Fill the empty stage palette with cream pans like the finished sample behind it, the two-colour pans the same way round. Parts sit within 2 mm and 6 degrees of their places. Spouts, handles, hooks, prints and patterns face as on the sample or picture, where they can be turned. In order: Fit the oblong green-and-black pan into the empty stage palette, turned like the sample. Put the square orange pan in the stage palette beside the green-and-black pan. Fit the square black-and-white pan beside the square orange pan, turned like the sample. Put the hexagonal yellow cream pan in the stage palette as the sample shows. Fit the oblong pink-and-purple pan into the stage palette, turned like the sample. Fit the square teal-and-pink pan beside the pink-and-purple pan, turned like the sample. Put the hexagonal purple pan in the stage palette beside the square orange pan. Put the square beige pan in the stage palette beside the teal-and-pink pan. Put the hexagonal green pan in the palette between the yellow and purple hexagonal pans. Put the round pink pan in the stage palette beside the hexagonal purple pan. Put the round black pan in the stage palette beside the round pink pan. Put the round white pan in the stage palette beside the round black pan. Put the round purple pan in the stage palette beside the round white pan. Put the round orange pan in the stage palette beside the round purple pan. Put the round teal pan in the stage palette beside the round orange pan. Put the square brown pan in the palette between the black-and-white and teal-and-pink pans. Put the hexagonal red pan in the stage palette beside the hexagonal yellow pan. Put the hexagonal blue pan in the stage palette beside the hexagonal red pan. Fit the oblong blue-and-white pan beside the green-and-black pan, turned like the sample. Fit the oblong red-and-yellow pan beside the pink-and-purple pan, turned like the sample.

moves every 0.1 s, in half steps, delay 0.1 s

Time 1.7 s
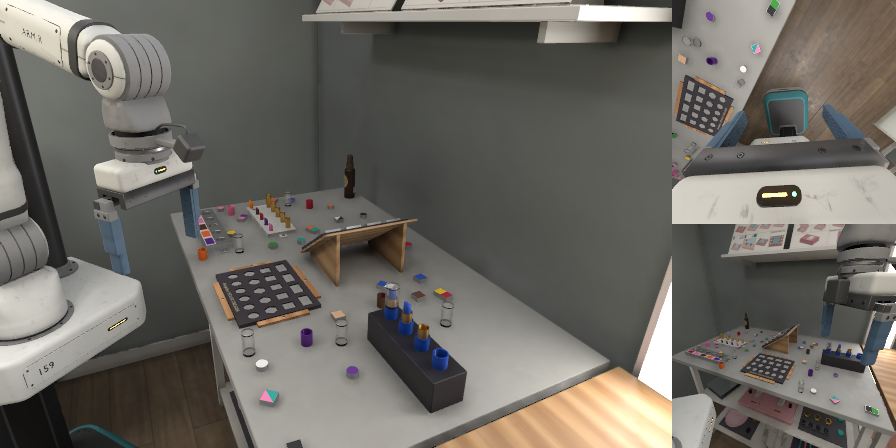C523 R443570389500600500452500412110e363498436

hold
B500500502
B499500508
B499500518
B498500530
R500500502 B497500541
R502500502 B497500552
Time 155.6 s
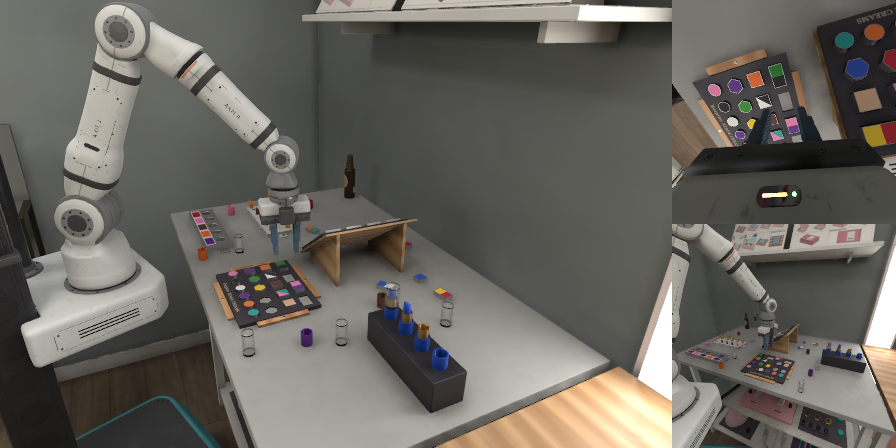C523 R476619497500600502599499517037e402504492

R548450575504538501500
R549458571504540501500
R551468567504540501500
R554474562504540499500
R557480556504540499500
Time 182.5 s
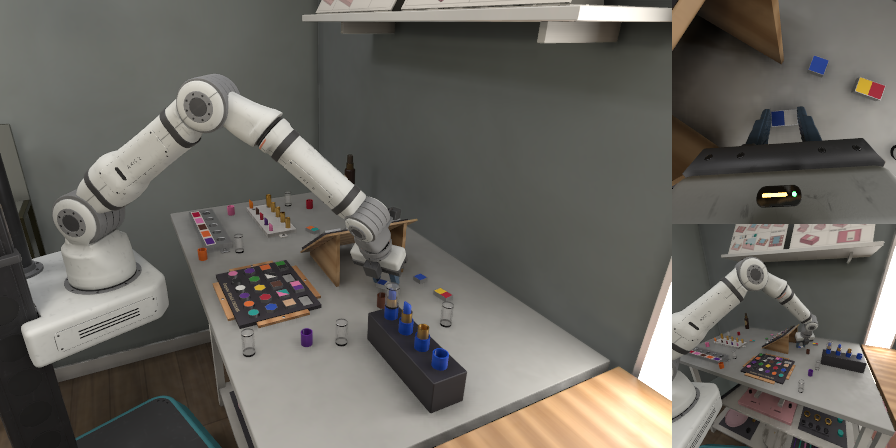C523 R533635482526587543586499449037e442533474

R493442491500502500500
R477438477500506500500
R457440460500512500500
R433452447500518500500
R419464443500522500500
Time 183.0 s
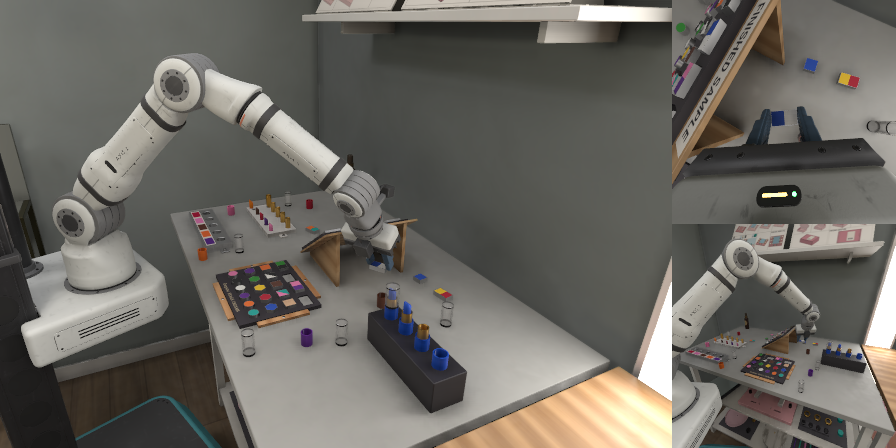C523 R524621475530586540581499442037e430522472

R410478452500522502500
R410488464500524502500
R412500482500524500500
R415506501500526500500
R419512519500526502500
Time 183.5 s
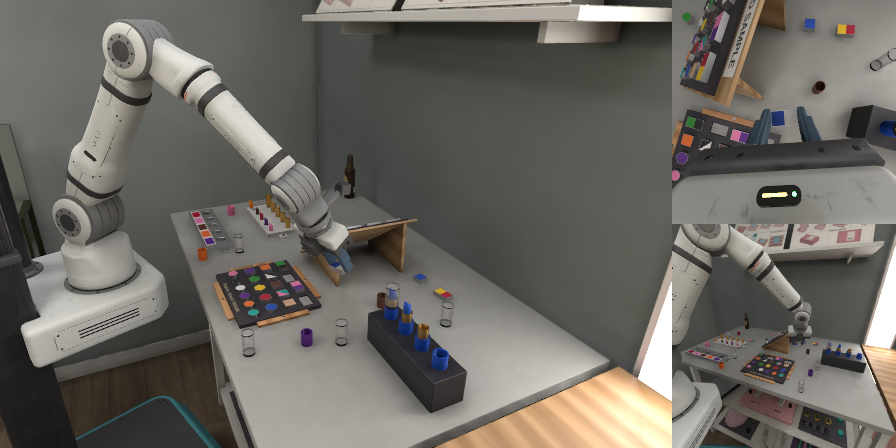C523 R501618467538586533567499425037e411509473

R421516534500524502500
R424522554500524500500
R426528569500524500500
R435534578500522500500
R445536575500518502500
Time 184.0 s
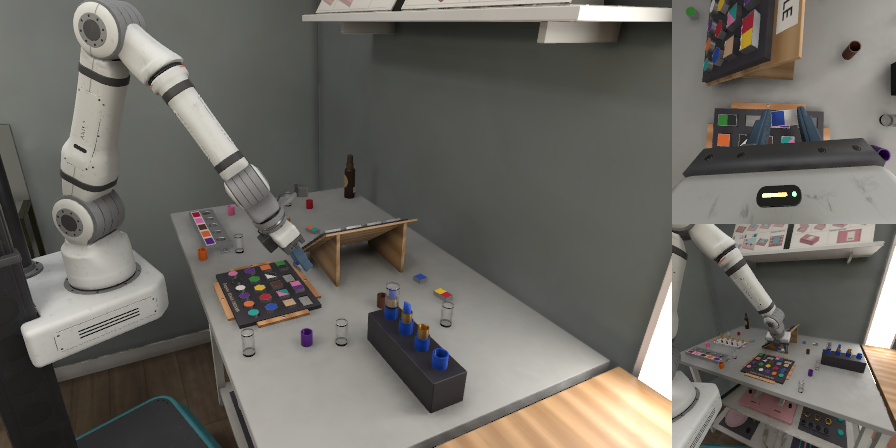C523 R481625482545586524548499412037e398502482

R462540557500514502500
R477542539500508500500
R489538519500504500500
R497524506
R500512500
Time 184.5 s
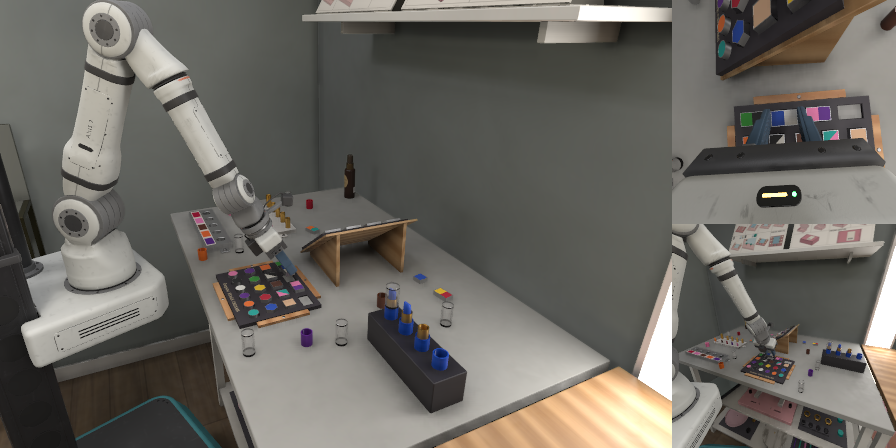C523 R476634491546587520542499409037e402503485

hold
hold
hold
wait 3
R502502500
R502506498
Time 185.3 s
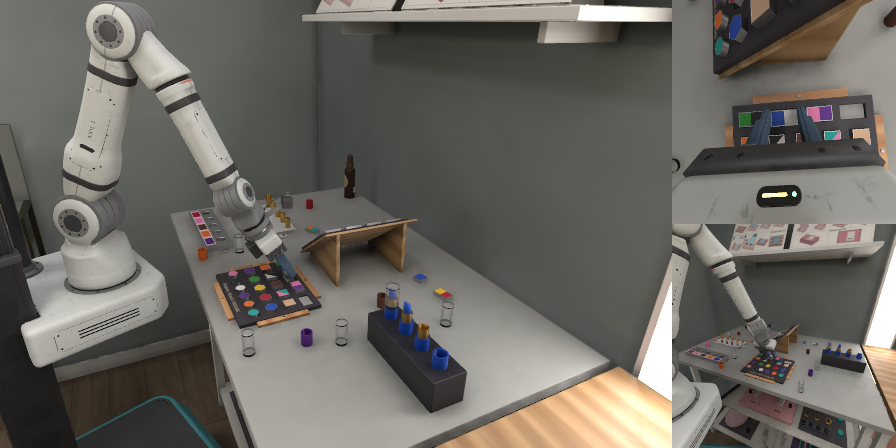C523 R476635491546587520542499409037e402504485

R502508498
R502508500
R502508500
R502508500
R500506500
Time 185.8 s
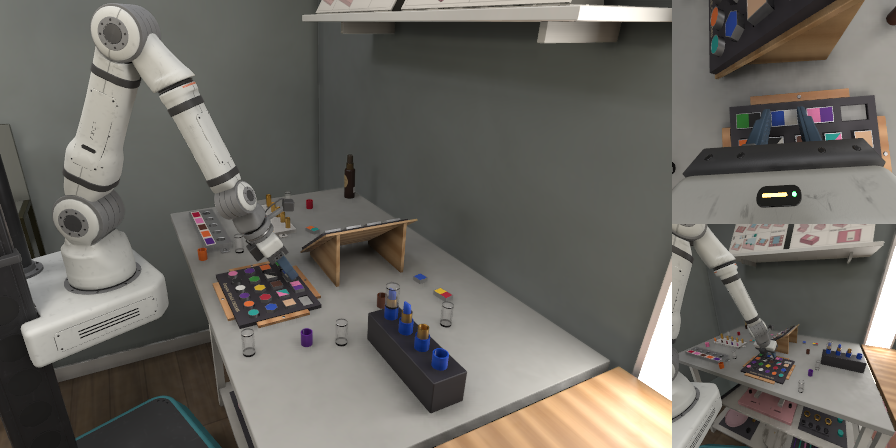C523 R476637491546587520542499409037e405505485

R500508500
hold
hold
hold
R500502498500500500506
hold
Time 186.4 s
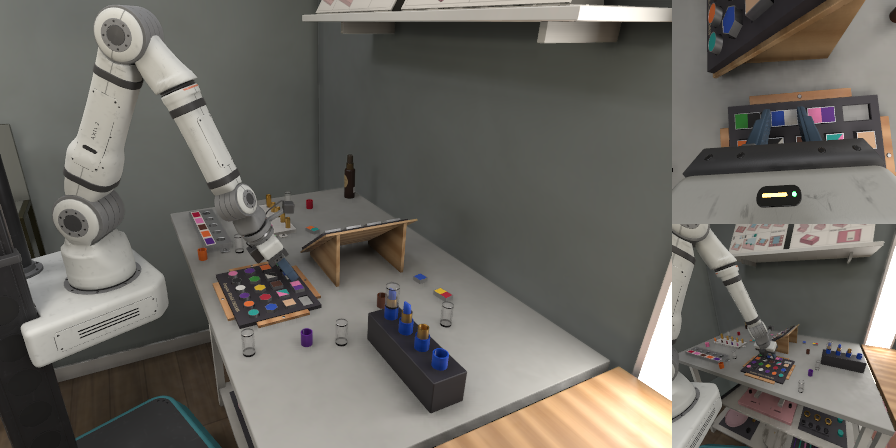C523 R476638491546587520542499409037e406505485

hold
R500500500
hold
hold
hold
R500496500
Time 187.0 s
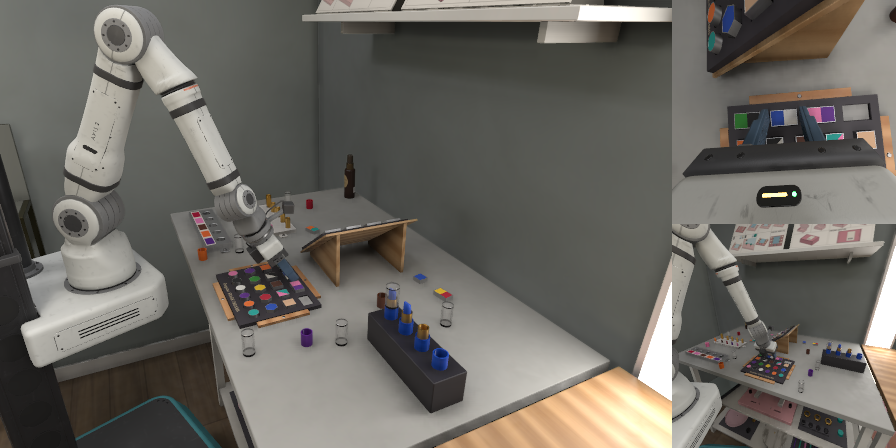C523 R476638491546587520542499409043e406505485

R500492500
R500488500
R500484500
R500482500
R502480498500500500493
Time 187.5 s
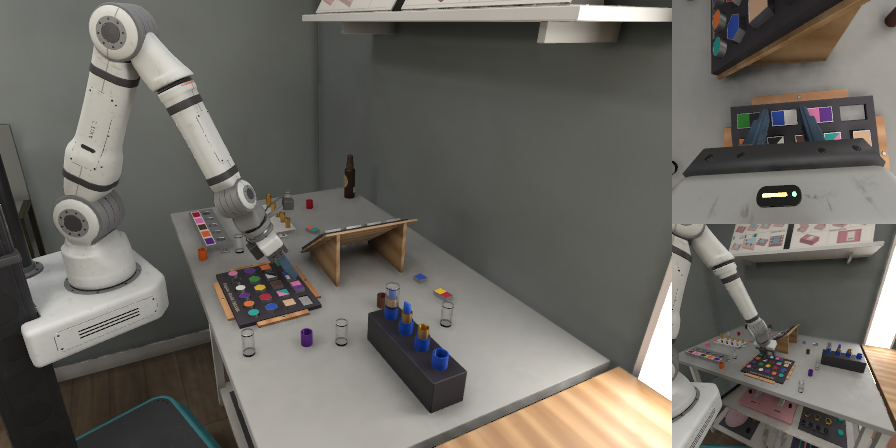C523 R476634491546586520542499409043e402504485

R505478495500498502500
R508476489500494502500
R515476480497488504500
R524478471497484508500
R534480460494478511500
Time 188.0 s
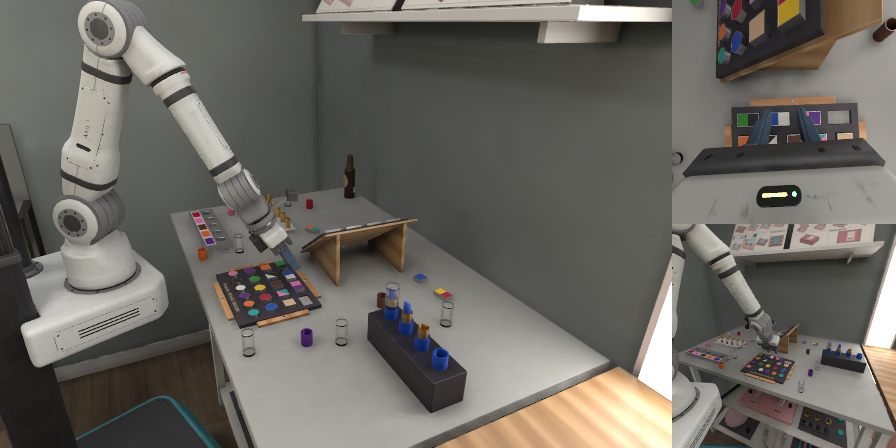C523 R479628487542588523549499413036e400503484

R541480453492474513500
R545482450490470513500
R547486450488466513500
R549488452488466513500
R551490454488468513500
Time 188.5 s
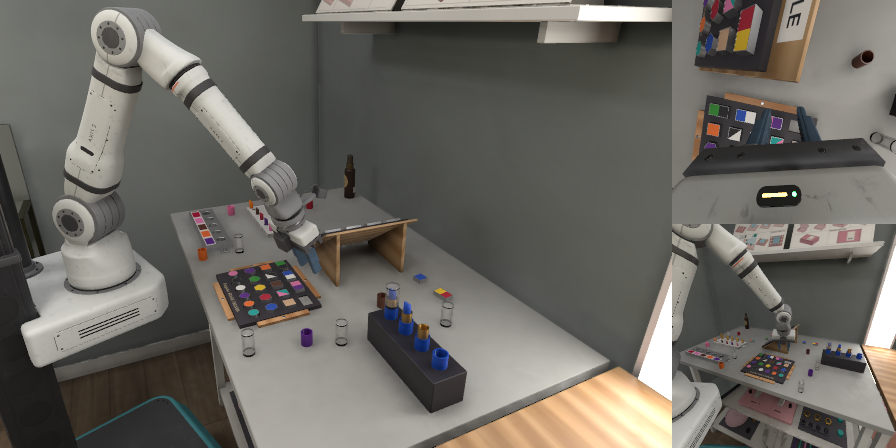C523 R491624475524594524571500429036e410507478

R552490459487468510500
R553492463487466508500
R555492469485466508500
R556494473485468508500
R558496477485468508500
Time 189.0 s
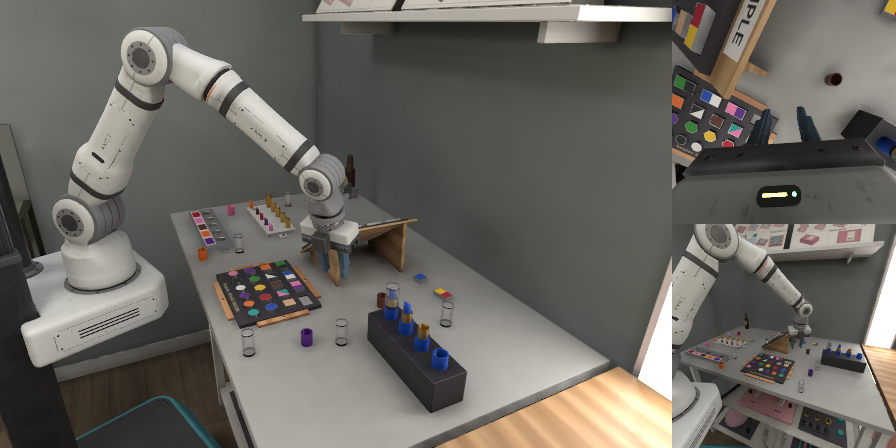C523 R505622465509598517589499454036e423516475

R557496479485468506500
R557496481483466504500
R556496485483466504500
R558498490483468504500
R561500494484468502500
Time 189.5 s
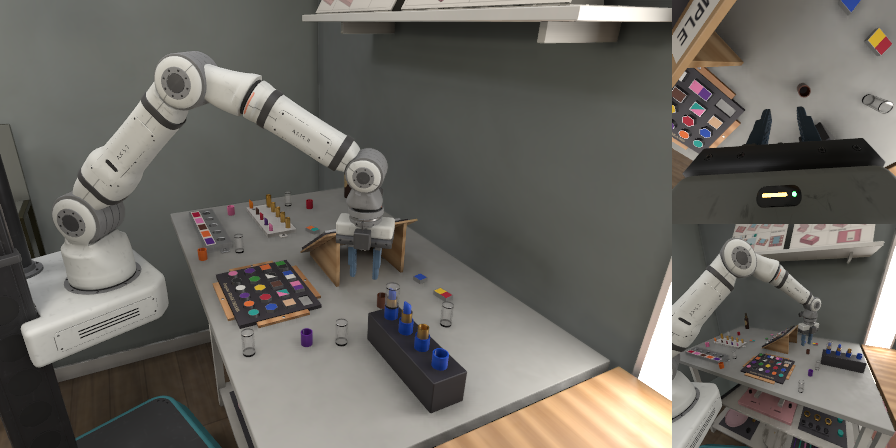C523 R521621460501600504598500482036e436527476

R561502498484468500500
R561502500484468500500
R562502504482466500500
R563504509482466498500
R565506513484468498500
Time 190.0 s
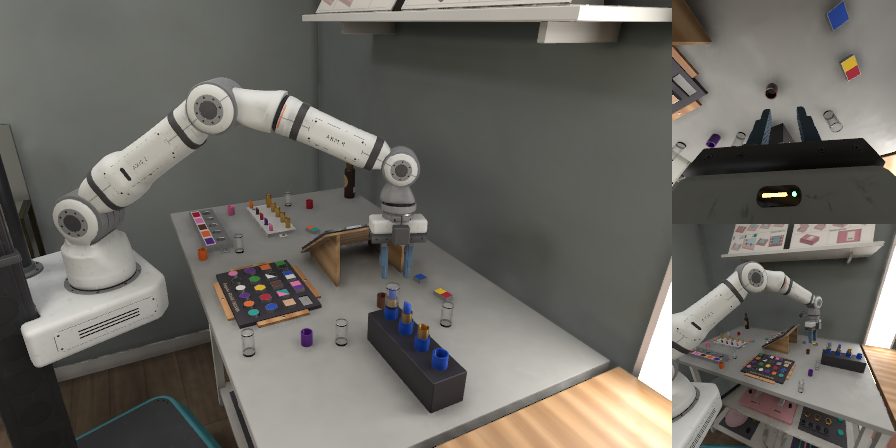C523 R537621461502599488599500513036e447539480

R565508515484468496500
R566512517483466494500
R566512523483466494500
R565516525485468494500
R561520526487472492500
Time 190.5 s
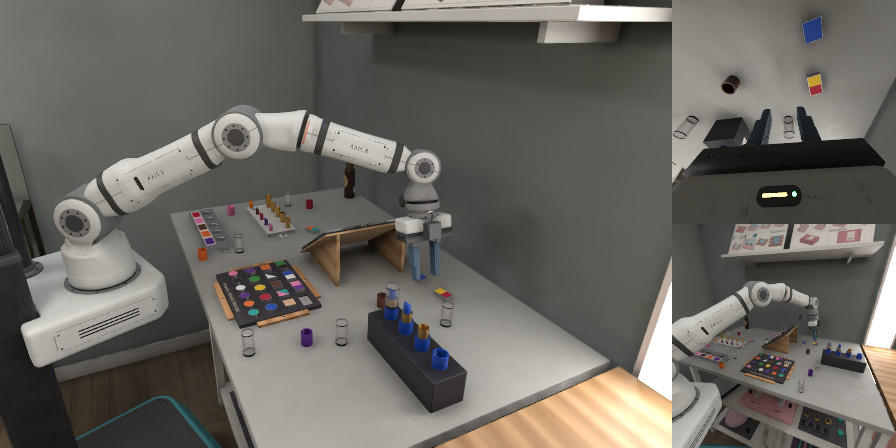C523 R554624466511596476591500541036e456554486

R551526523489476492500
R540528519491480495500
R527530512495486495500
R517528508
R507520505500496498500
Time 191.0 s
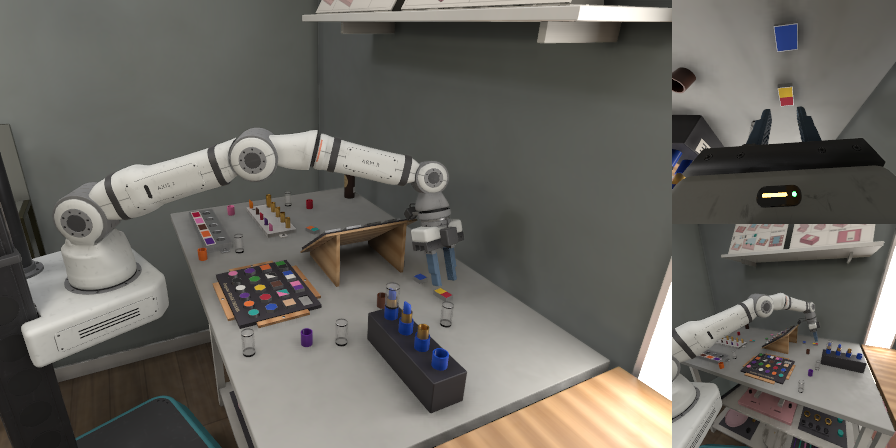C523 R564632471519594471584500555036e460564489

R504514503500498500500
R500506500
hold
hold
hold
hold
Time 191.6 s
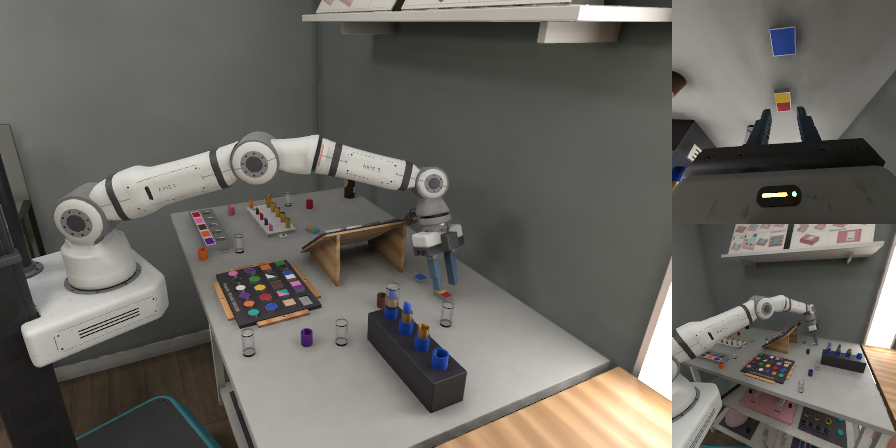C523 R564634471519594472583500556036e461565489

R498508500
R498518500500498500500
R500524500
R500522500500500500482
R500514500
R500506500
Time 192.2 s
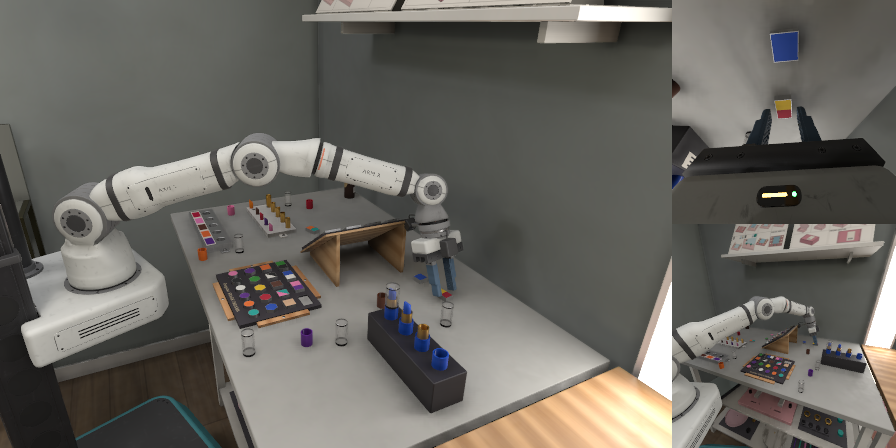C523 R564638471519594472583500556028e461566489

hold
hold
hold
R496490499500504500500
R490478499500510500500
R482468500500522500500
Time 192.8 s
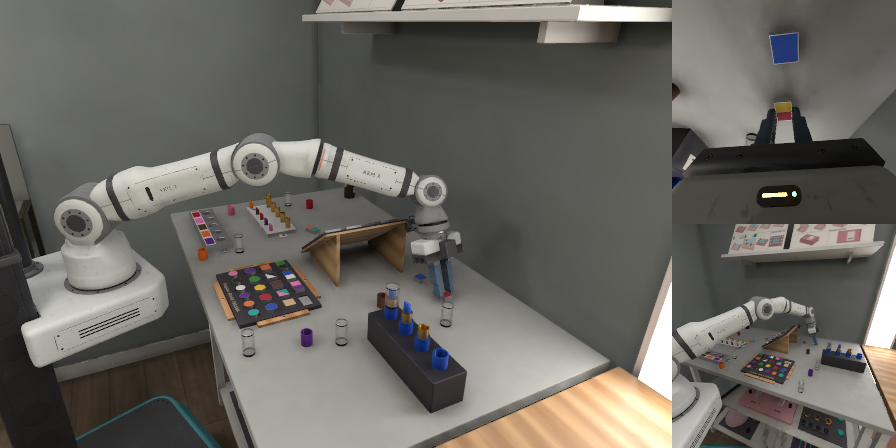C523 R563637471519594471585500553021e461565489

R474466499500532500500
R466468497498542500500
R458468498498548500500
R454470498500552500500
R456472496500554500500
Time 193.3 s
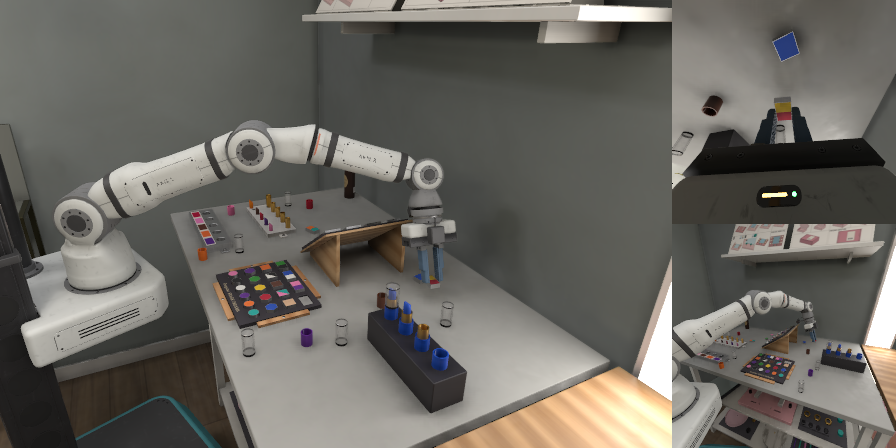C523 R554628471507594466598499518021e458558491

R454476496500556502500
R454478498500554502500
R456480498500554500500
R456482498500554500500
R456486498502554500500
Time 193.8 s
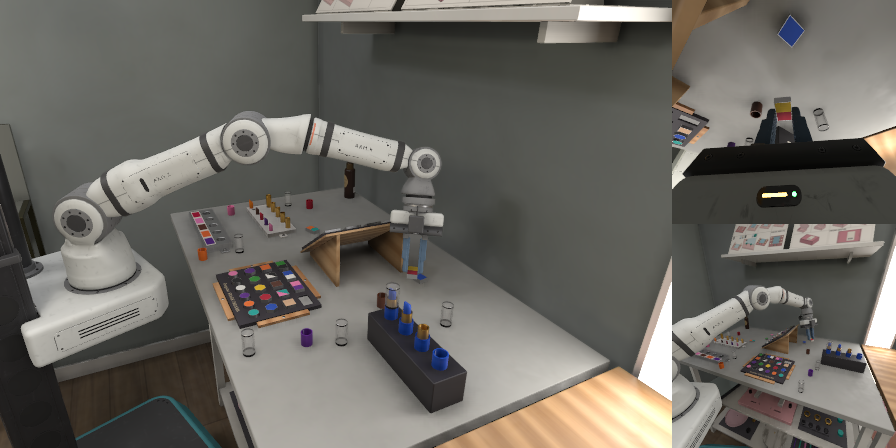C523 R542623470490594467595499469021e456554490

R454488498502554500500
R454490496500554500500
R456492498500554502500
R456494498500554502500
R454496496500554500500
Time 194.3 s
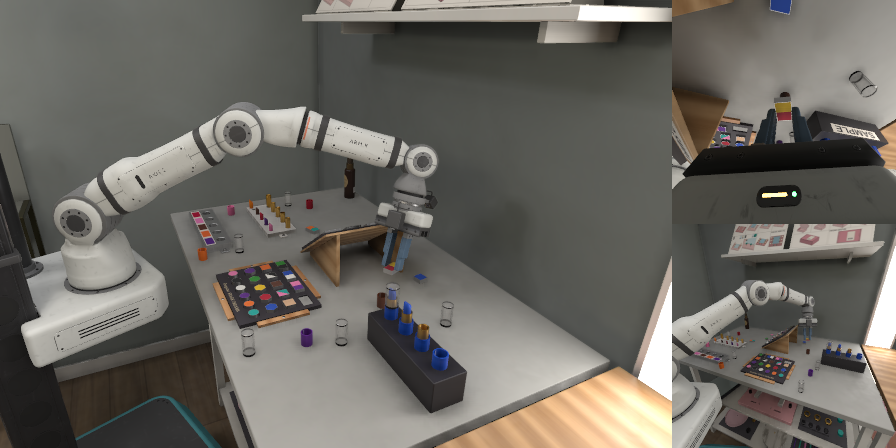C523 R530621469476594476569499427021e453549487

R454496498500554500500
R456496498500554500500
R456500498500554500500
R456500498502554500500
R454500498502554500500
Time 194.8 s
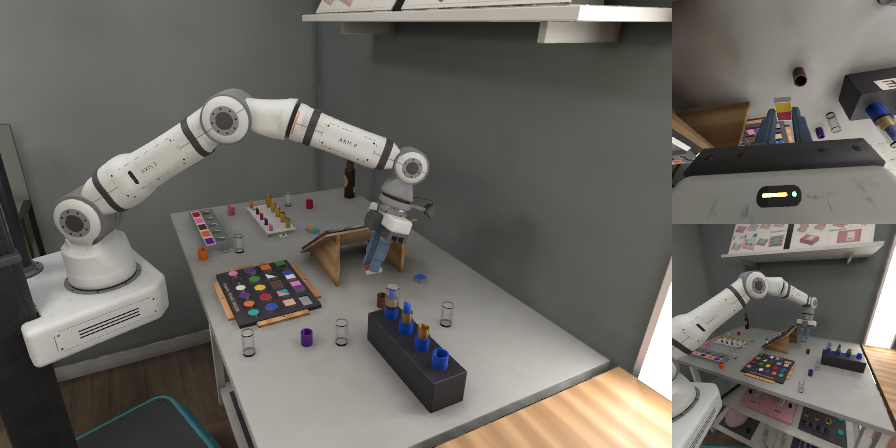C523 R519620469468594491526499403021e448541483

R456502496500554500500
R456502498500554500500
R456502498500554500500
R456506498500552500500
R456508498500552500500
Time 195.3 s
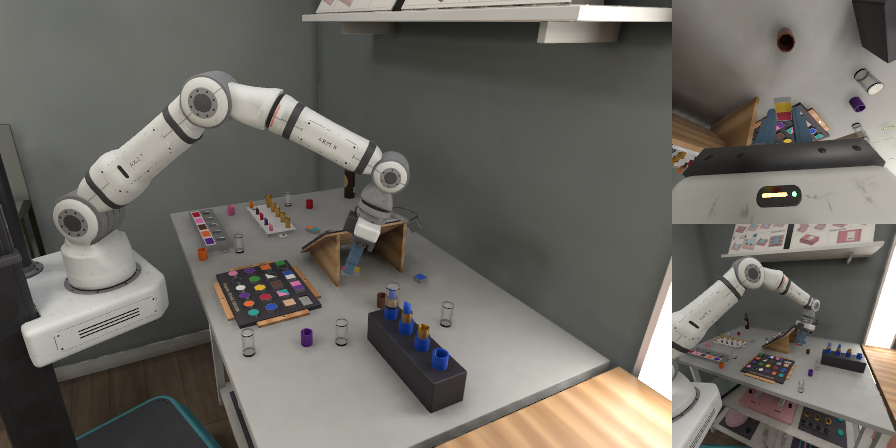C523 R507622468468594507477500403021e441532478

R454510498500554500500
R454510496502554500500
R454514496502554500500
R456518498500554500500
R456522498500552500500
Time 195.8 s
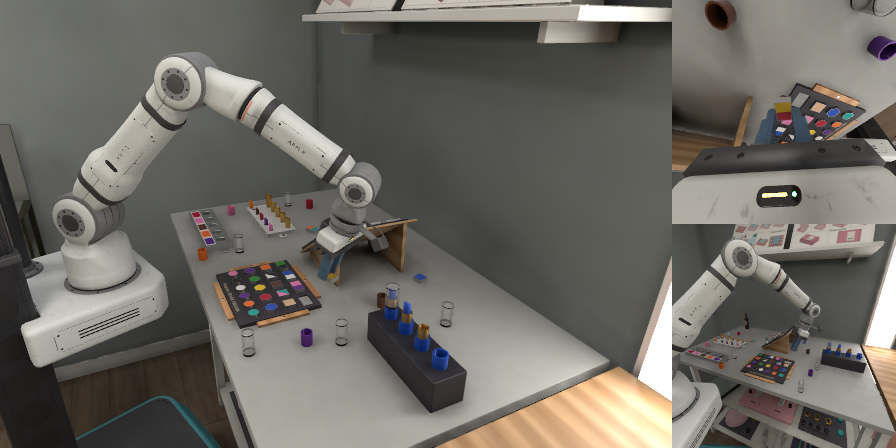C523 R495625468475594523433500426021e432523474

R458524498500550500500
R462526497500546500500
R470526498500538500500
R478526499500526500500
R486524498500516500500
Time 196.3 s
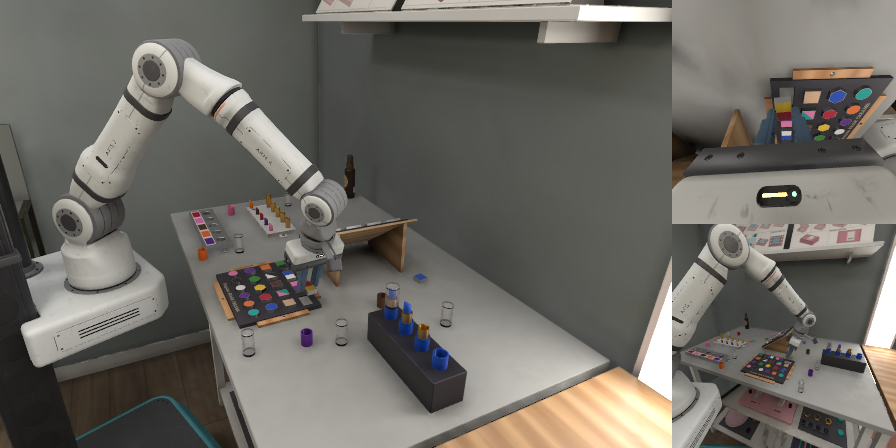C523 R486632467486594530411501455021e426519471

R494518499
R498512500
hold
R500502500
hold
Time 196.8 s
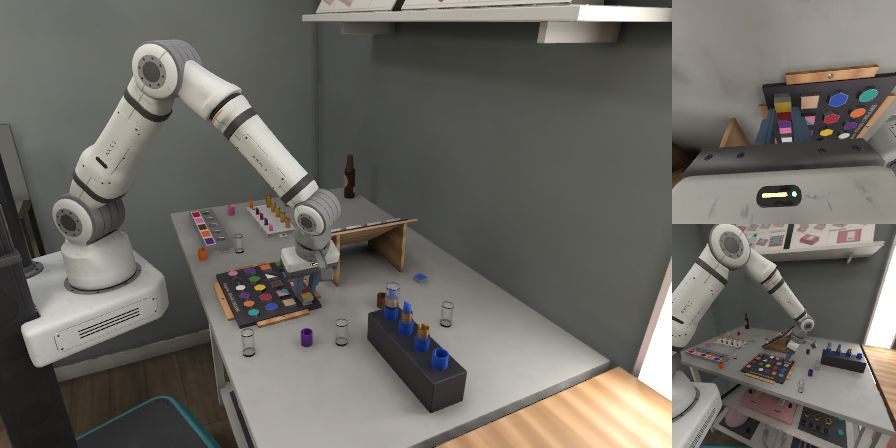C523 R485635467486594531409501458021e426519471

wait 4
R502504500
R504506499
R504508499
R500508500
R500510500
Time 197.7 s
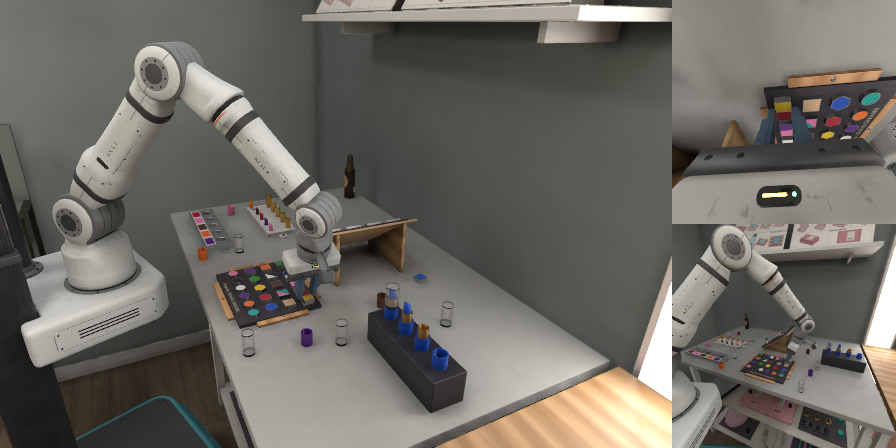C523 R486637467487594531409501458021e427520470

R500508500
R500510500
hold
hold
R500508500
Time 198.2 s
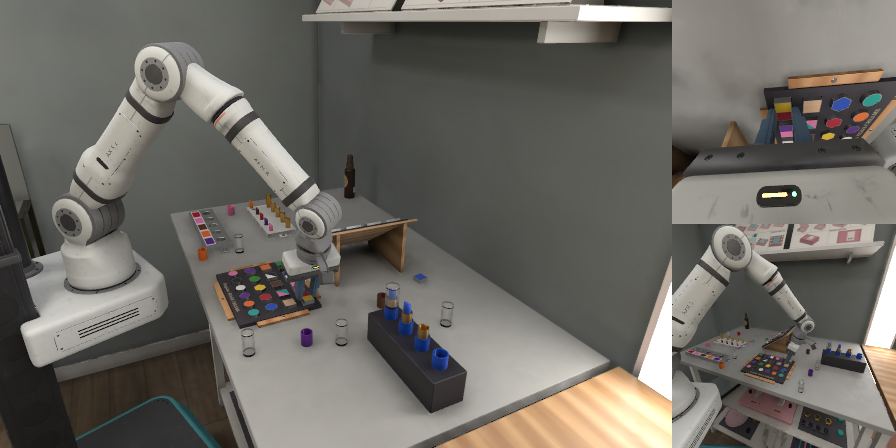C523 R486637467487594531409501458021e427520470

hold
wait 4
R500500500502500502500
R498496502504500503500
R498494502504500503500
R498498502504500503500
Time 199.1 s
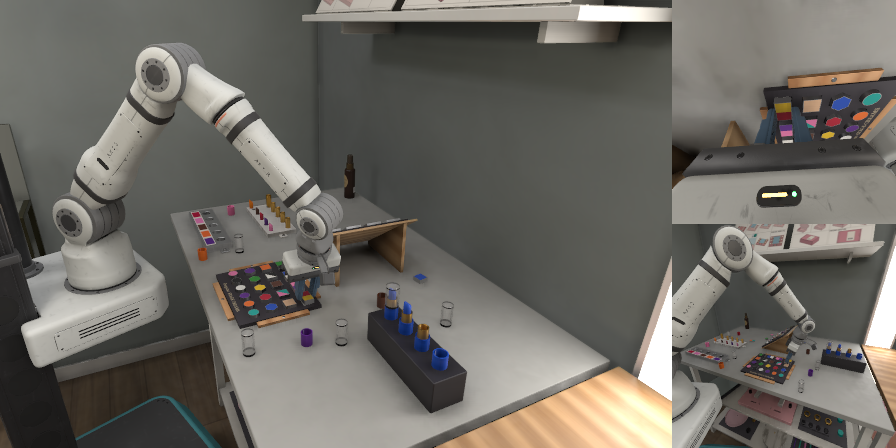C523 R486636467485594532409500458021e427520470

R500504500
R502508500
R500506500
R500508500
hold
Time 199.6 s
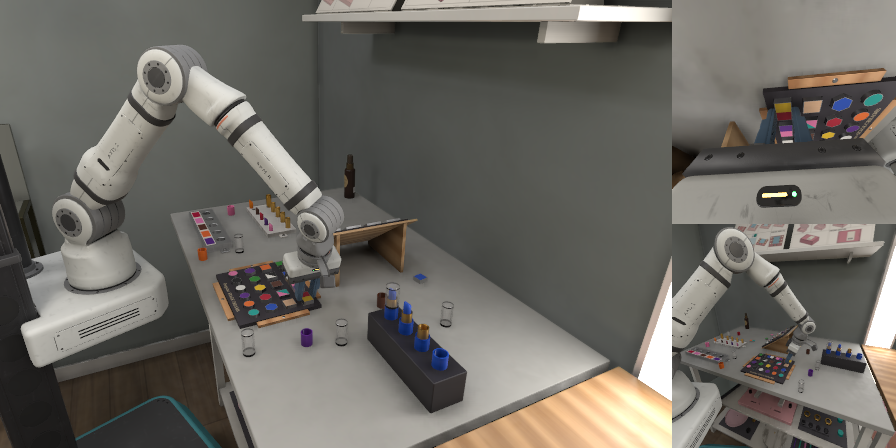C523 R486638467485593533409500458021e429521469

hold
R500500500
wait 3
R500500500500500500510
R500502500500500500506
hold
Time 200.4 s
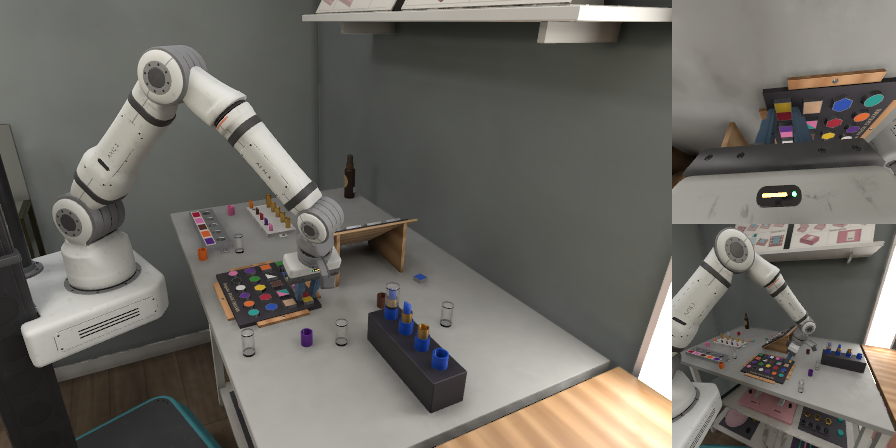C523 R486638467485593533409500458029e429522469

hold
hold
hold
R500488500
R498474498
R486460496498500498500
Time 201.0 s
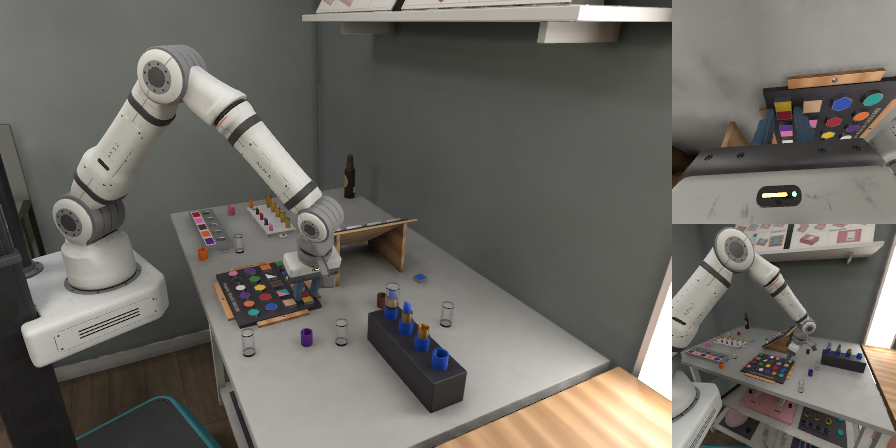C523 R486635467485593533409500458027e427520470

R471454492494500497540
R445448491489500494540
R424446492485500494540
R415442505481500491540
R416440521477500491540
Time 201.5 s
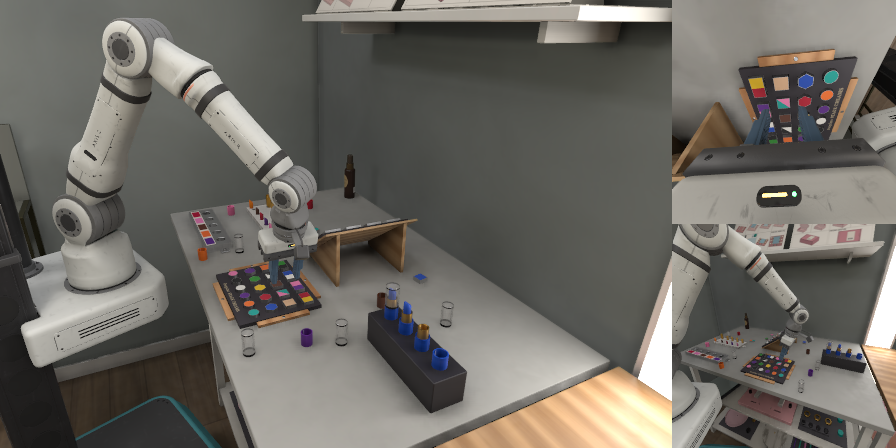C523 R471622466490597523409501458049e408507475

R429440545475500491540
R445442565477500491540
R465448578479500491540
R479452580483500492534
R491458565489500494500
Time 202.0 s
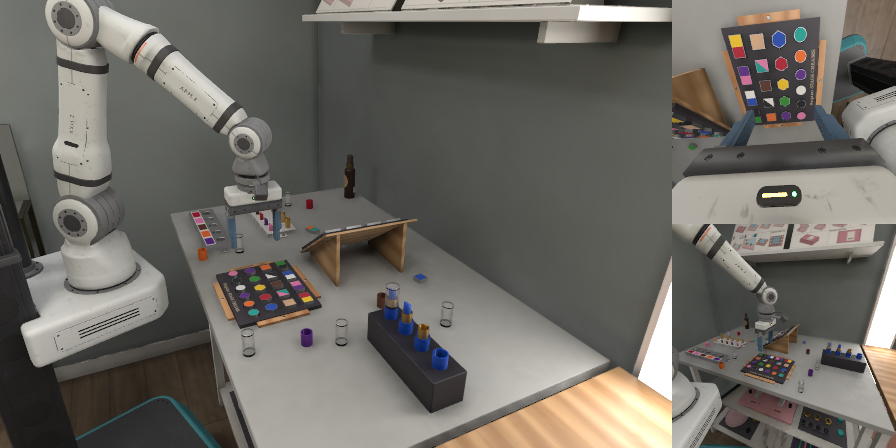C523 R458608483499600503409500458094e381498488

R498464544492500497500
R501474522
R501484508
R500494500
hold
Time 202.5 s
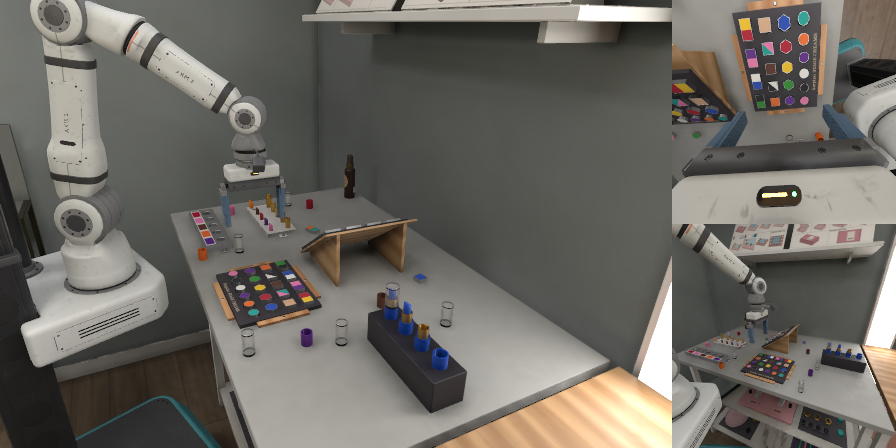C523 R457601489501600500409500458110e376497489

hold
hold
hold
hold
hold
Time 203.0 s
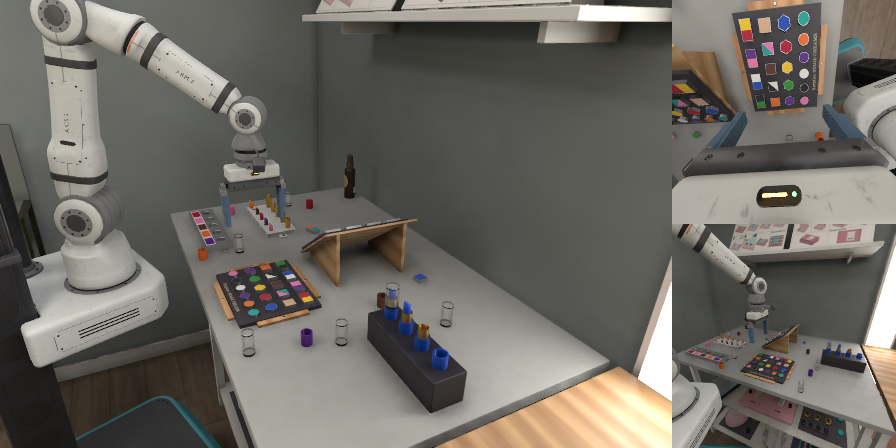C523 R457602489500600500409500458110e376497489

hold
hold
hold
hold
hold
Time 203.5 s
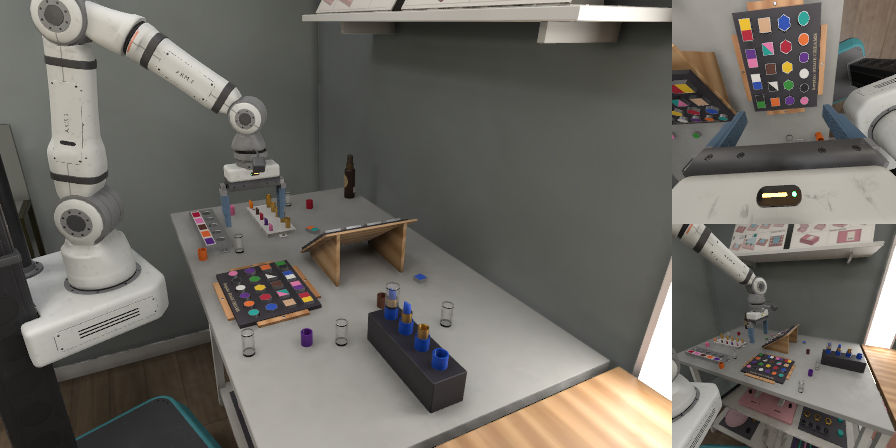C523 R457602489500600500409500458110e376497489

done
